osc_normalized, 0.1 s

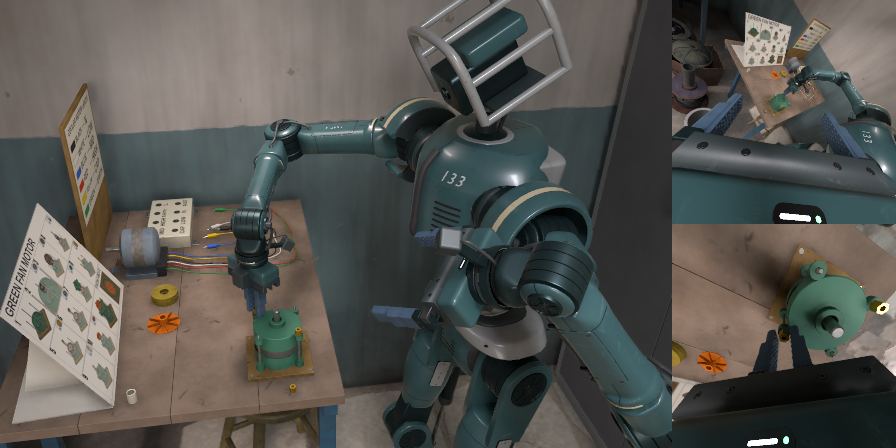R 441 -160 109, 0 0 -100, -48 88 0, 18. L 346 343 505, 39 -81 -43, -72 -56 40, 110. Base. Camera 653 940 973, -29 -81 -51, -94 34 0

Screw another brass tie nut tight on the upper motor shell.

[0.000, -0.001, 0.000, 0.014, 0.001, -0.196, 0.85, 0.000, 0.000, 0.000, 0.000, 0.000, 0.000, -1.00, 0.000, 0.000, 0.000]
